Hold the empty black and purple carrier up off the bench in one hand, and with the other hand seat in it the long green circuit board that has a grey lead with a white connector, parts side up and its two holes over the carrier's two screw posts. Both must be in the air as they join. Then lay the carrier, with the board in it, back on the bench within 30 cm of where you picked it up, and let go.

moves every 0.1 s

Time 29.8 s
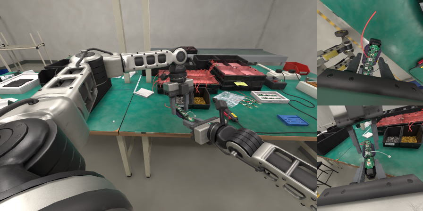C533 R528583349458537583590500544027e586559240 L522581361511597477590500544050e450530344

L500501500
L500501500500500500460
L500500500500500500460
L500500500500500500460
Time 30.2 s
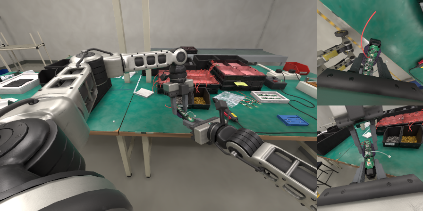C533 R528583349458537583590501544027e586559240 L522582361511597477590500544041e450530344

L500500500500500500490
L500500500500500500490
L500500500499500500490
hold
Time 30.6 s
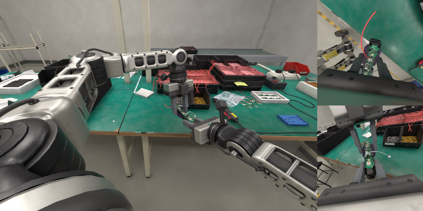C533 R528583349458537583590501544027e586559241 L522582361511597477590500544041e450530344

hold
hold
L500499499500500500500
hold
hold
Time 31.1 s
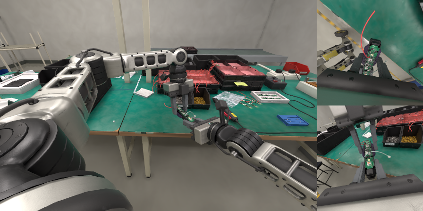C533 R528582349458537583590501545027e586559240 L522582361511597477590500544041e450530344

L500500500
hold
hold
R500500500501500500525
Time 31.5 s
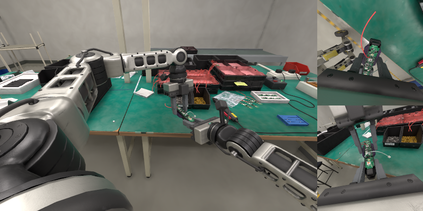C533 R528583349458537583590500544027e586559240 L522582361511597477590500544041e450530344

hold
hold
hold
R501499498
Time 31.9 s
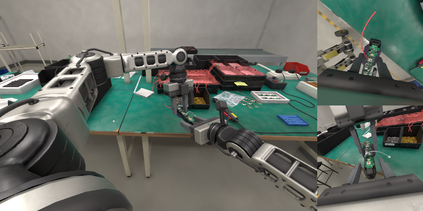C533 R528582349458536584590500545052e586559240 L522582361511597477590500544041e450530344

R507494486
R514488473
R517485467
R516485467
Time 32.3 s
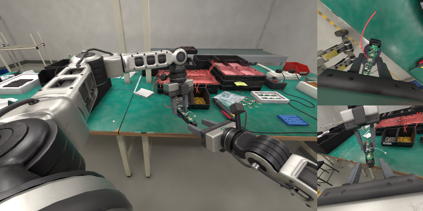C533 R534577338459536584590500544052e593560232 L522582361511597477590500544041e450530344

R516486467e523491472
R517486467e522488472
R517485467
R515486469 L498501503
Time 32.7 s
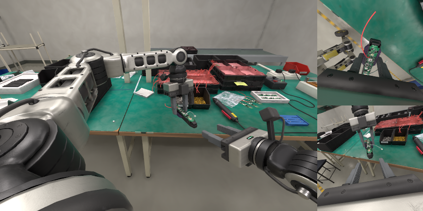C533 R541571323459536584590500544052e603556219 L522582361511597477590500544041e450530344

R509491481 L489504518500495500500
L480509534500489500500
R500500500 L475512541500487499500
L475512542500487500500
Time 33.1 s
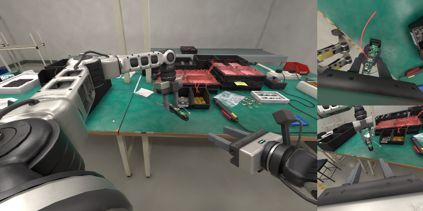C533 R542570320459536584590500544052e605555214 L513585375515596478582500557041e447532344

L475511541500488500500e502501500
L477512539501488500500
L481514531501490500500
L488517520500493500500
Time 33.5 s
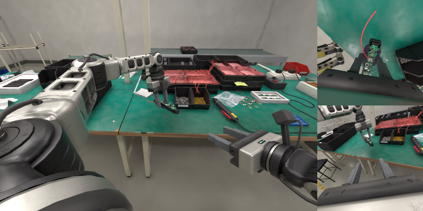C533 R542570320458536584590500544052e605555214 L504591390519596481572500570041e449533344

L496520508500496500500
L502523499501498500500
L505525494
L505525493
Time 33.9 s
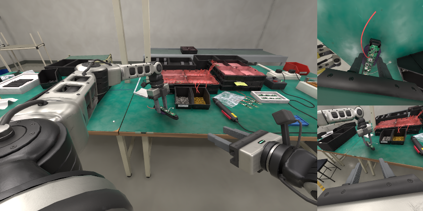C533 R542570320458536584590500545052e605555214 L505602390519597482570500572041e450537344

L505521493
L504516495
L502511497
L500507499
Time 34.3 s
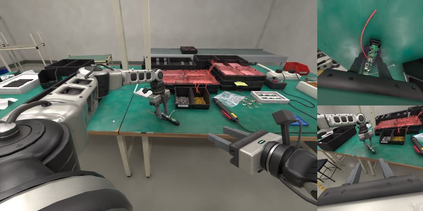C533 R542570320458536584590500545052e605555214 L506608388519596482570500572041e450540344

hold
hold
hold
L500501500499500500514
hold
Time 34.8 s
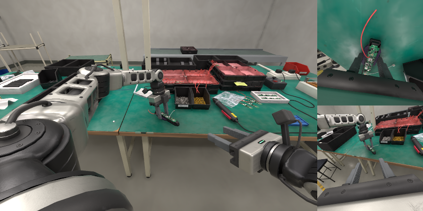C533 R542570320458536584590500544052e605555214 L506608388519596482570500572055e450540344

L500501500500500500500
hold
L500494500
L500484500
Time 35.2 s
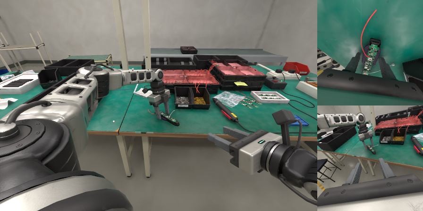C534 R542570320458536584590500544052e605555214 L506607388519597482570500572055e450540344

L499475499
L499471497e492487499
L498470494e489485498
L497467491
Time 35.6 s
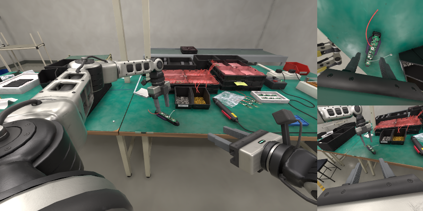C533 R542570320458536584590500545052e605555214 L505594386519597482570499572055e446534344

L496466488
L496466488
L497474491
L499488496
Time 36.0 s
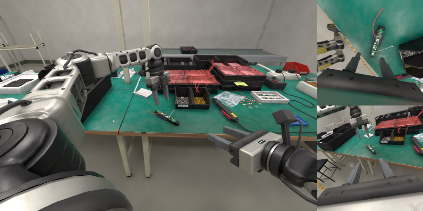C533 R542569320458536584590500545052e605555214 L504581382519597482570499572055e441531342

hold
hold
L500500500
hold
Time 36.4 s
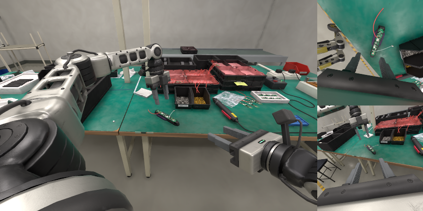C533 R542569320458536584590500545052e605555214 L504581382519597482570500572055e441531342

hold
hold
hold
hold
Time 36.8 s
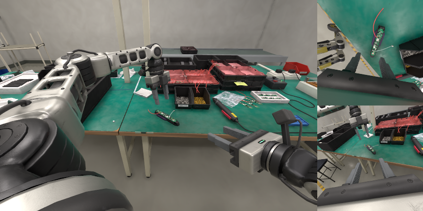C533 R542570320458536584590500544052e605555214 L504581382519597482570500572055e441531342

done
